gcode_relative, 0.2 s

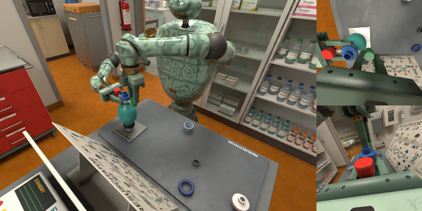R 560 2 205, 2 100 -1, 100 -2 -1, 38. L 562 67 244, 0 0 -100, 24 97 0, 30. Base. Camera 925 489 625, -62 -49 -61, -63 77 2

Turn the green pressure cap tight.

T1 G91 G1 X0.0 Y0.0 Z0.0 A0.0 B0.0 C0.0 S33.5
T2 G91 G1 X0.6 Y0.1 Z-0.1 A0.1 B0.0 C-23.0 S26.0
